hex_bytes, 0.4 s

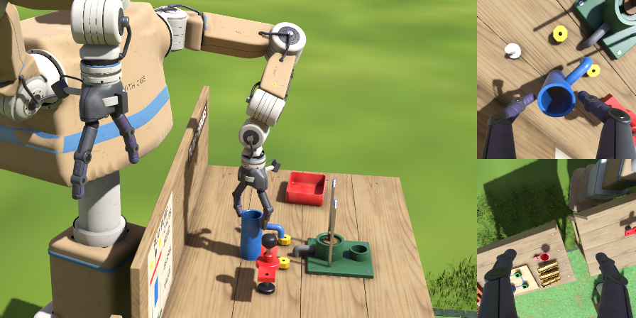R -186 506 1109, 3 100 -1, 44 0 90, 126, tips 0 -74 146, 0 74 147. L 66 924 1773, 2 100 2, 67 0 -74, 68, tips 0 43 146, 0 -42 146. Base. Camera 1034, 1 40 92, 100 -3 0

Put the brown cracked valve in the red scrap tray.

8048007FE80080080000080080080080080080095F9265BB80A7E36D5A718007668008008A5800800800800
